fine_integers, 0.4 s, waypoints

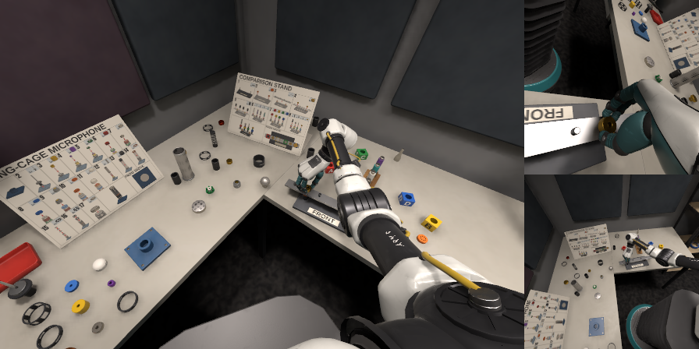R 500 -350 89, 0 0 -100, -8 100 0, 20, tips 15 27 125, 24 61 125, 7 63 126, -10 43 56, -22 41 51. Base. Head -18 48. Camera 68 -29 736, 63 -20 -75, -31 -95 0
50032,-35001,8865,-1322,31361,9,1989,1478,2708,12459,2403,6053,12546,659,6341,12593,-996,4324,5605,-2173,4140,5100,0,0,0,-3147,8388

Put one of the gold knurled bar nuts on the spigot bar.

50125,-34966,8663,-1328,31345,13,442,1802,4598,11913,2215,5088,12194,637,5618,12302,-1008,4349,5594,-2129,4127,5129,0,3,-5,-3140,8387
